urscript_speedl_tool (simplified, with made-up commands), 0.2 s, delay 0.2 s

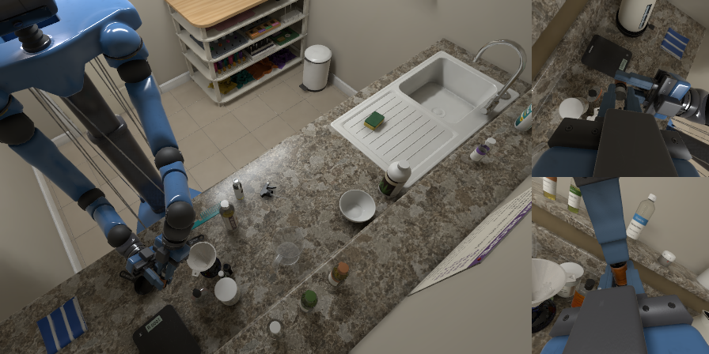R -358 943 196, 76 8 -65, -49 -60 -64, 23. L -343 904 219, -37 80 -47, -83 -6 55, 20. Base. Camera 1215, -4 86 52, 100 4 0

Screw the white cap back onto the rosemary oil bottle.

right: speedl(in_tool([0.000, 0.000, 0.000, 0.00, 0.00, 0.00]), a=5)
right: rq_move(209)
left: speedl(in_tool([-0.003, -0.005, -0.001, -0.01, 0.01, 0.40]), a=5)
left: rq_move(217)
set_base([0.000, 0.000, 0.00])
